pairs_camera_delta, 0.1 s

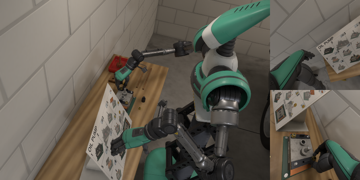R -81 -13 1568, -10 73 68, -83 32 -46, 6, tips 15 31 124, 16 61 125, 7 43 67, -10 41 60, -22 41 54. L -16 215 943, -11 74 67, 99 14 0, 96, tips 15 12 123, 21 -106 124, 4 -106 125, -13 -107 122, -28 -104 102. Base. Camera 1132, 11 -74 -67

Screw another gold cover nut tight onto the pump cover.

R: position x=-1 y=-1 z=+1 rotation rx=+2.1 ry=-19.5 rz=-17.9 grip=+2 thumb thumb_x=-3 thumb_y=-2 thumb_z=+1 index index_x=+0 index_y=+0 index_z=+0 middle middle_x=+0 middle_y=+0 middle_z=+0 little little_x=+0 little_y=+0 little_z=+0 | L: position x=-1 y=+0 z=+0 | base forward=+0 left=+0 turn_left=+0.0
